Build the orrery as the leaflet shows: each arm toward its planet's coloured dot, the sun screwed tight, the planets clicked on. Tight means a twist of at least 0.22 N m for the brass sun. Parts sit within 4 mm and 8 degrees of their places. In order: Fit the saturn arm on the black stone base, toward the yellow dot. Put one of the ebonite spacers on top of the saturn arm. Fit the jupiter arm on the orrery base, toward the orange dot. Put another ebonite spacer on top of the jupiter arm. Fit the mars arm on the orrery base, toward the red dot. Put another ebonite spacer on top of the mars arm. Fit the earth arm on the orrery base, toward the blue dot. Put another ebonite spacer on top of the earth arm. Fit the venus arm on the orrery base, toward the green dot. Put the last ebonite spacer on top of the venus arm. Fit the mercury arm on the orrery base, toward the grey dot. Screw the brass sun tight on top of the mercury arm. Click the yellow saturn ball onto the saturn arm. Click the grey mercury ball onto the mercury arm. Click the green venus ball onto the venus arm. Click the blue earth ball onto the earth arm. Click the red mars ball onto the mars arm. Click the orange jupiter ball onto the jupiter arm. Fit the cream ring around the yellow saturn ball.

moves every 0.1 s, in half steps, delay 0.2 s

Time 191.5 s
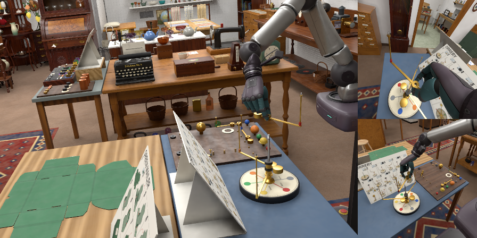C521 R565619538530594484452500412007t515532624i516563625m507545563r490542556l478541551e620532623

hold
hold
R502502502
hold
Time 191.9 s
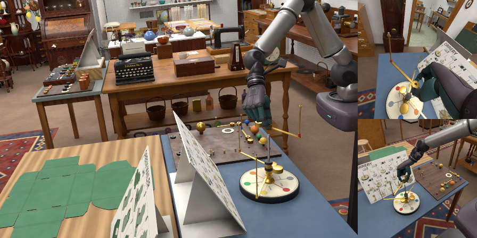C521 R565623536529594482449500414007t515532624i516563625m507545563r490542556l478541551e618533622

hold
hold
hold
Rt503510497i501489497r500501500
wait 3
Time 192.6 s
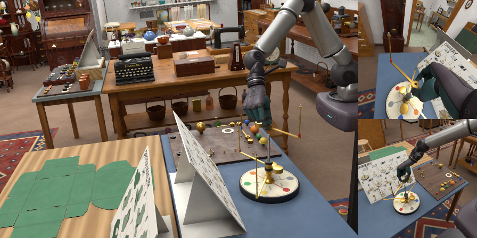C521 R565623536529594482449500414007t516532624i516563625m507545563r490543556l478541551e618533622

hold
R502500504
hold
Rt500510497
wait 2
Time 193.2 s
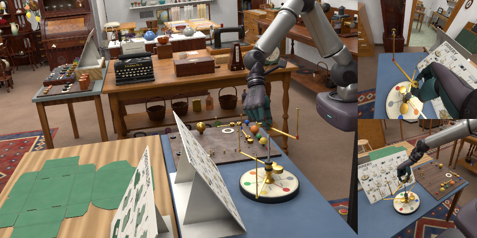C521 R565623536529594482449500414007t517532624i516562625m507545563r490543556l478541551e618533622

R502504504498498500500
R500510504496496502500
R500514504494492502500
R500516504492492503500
